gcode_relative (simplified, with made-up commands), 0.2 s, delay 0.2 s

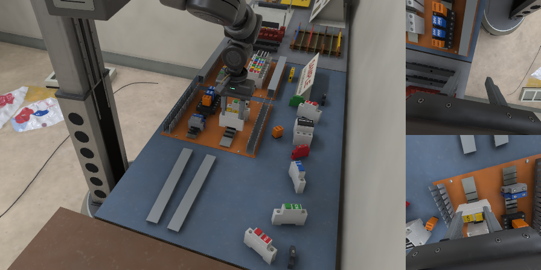R 475 -118 90, 0 0 -100, -99 14 0, 44. L 302 460 173, 0 0 -100, -99 13 0, 56. Base. Camera 558 -937 712, -16 73 -66, 98 22 1

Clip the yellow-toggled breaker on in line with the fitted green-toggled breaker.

T1 G91 G1 X0.0 Y0.0 Z0.0 A0.0 B0.0 C0.0 S32.4
